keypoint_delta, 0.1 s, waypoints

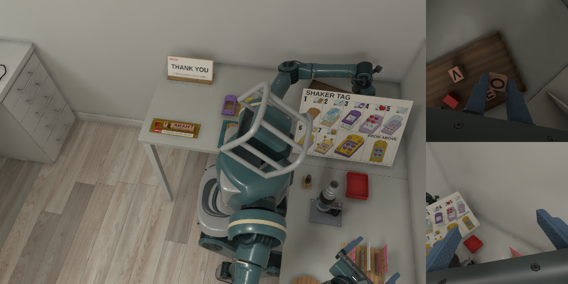R 376 1015 254, 78 20 59, 61 0 -80, 110. L 601 1344 1052, 26 96 11, 38 0 -93, 25. Base. Camera 1434, -5 85 53, 100 6 0

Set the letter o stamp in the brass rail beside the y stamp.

R500500500500500500501500501 L482476520483500487521500445 B500500500
